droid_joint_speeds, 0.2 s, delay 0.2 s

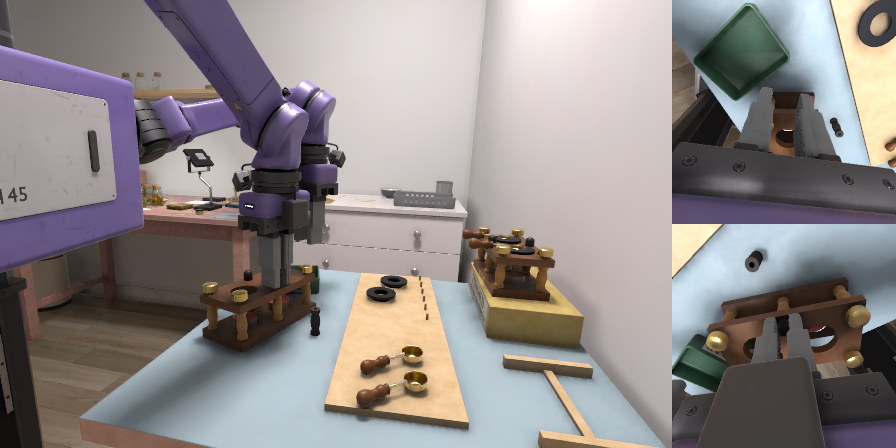R joints 138 -10 50 98 -18 -60 112, 389 76 82, 0 0 -100, -46 -89 0, 12. L joints 120 58 64 124 -46 -98 -35, 410 198 116, 0 0 -100, 80 -61 0, 25. Torso joints 672. Base. Camera 535 -414 263, -12 97 -20, 99 13 2

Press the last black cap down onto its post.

[0.00, -0.01, 0.00, 0.00, 0.00, 0.01, 0.00, 0.73, 0.00, 0.00, 0.00, 0.00, 0.00, 0.00, 0.00, 0.74, 0.000, 0.000, 0.000, 0.00]
